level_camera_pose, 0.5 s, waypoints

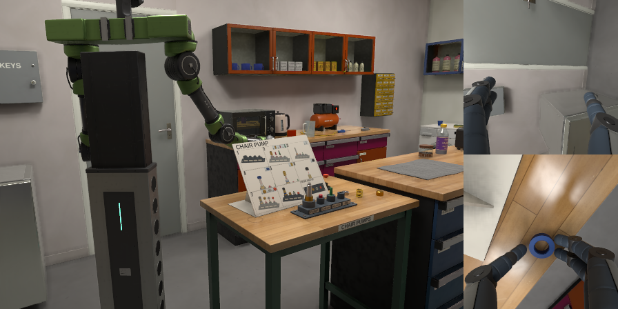R 262 519 1825, 0 100 0, -92 0 39, 40, tips 0 -30 145, 12 28 146, -12 27 146. L -814 169 1983, -31 34 89, 12 94 -32, 126, tips 0 75 145, 12 -74 147, -12 -74 147. Base. Camera 537, 0 19 98, 100 2 0
R565630706500600500408500539040t500500500i500500500m500500500 L296542746469534589512594468126t500500500i500500500m500500500 B500500500

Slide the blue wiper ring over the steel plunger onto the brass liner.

R565631706500600499408500539030t500504500i500495500m500494500
